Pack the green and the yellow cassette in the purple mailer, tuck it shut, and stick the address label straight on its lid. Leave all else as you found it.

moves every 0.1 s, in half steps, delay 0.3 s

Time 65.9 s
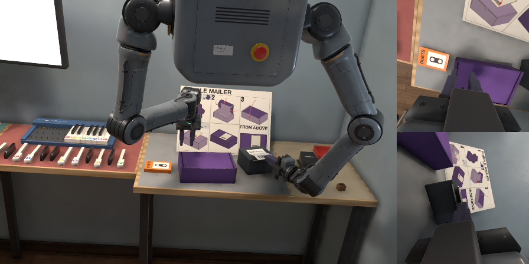C524 R580683616451503587499400503000e633608531 L498678620498598517600500509030e451624536

R472462502500504500500e517486506
R448478493500506500500
R427496481500508500500
R413506473497510501500
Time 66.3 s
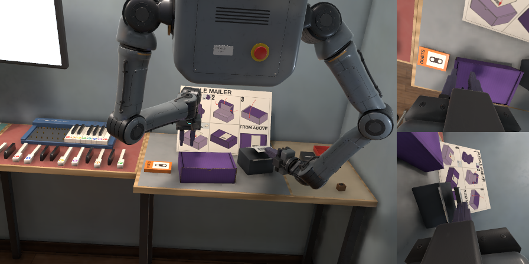C524 R579676618451503587499400503000e638604532 L498678620498599517600500509030e451624536

R413504473498510499500
R416504476498510499500
R416504476498510499500
R414504475498508499500
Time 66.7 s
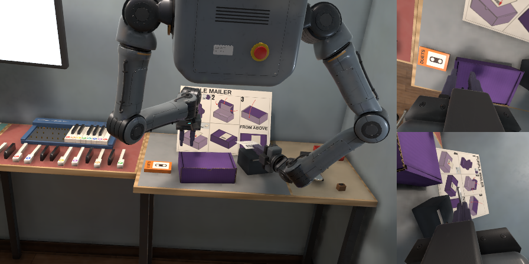C524 R562673613457504590499400504000e629609528 L498678620498599517600500509030e451624536

R416504476498510499500
R421504476497510501500
R425504476497508501500
R442502482498506499500
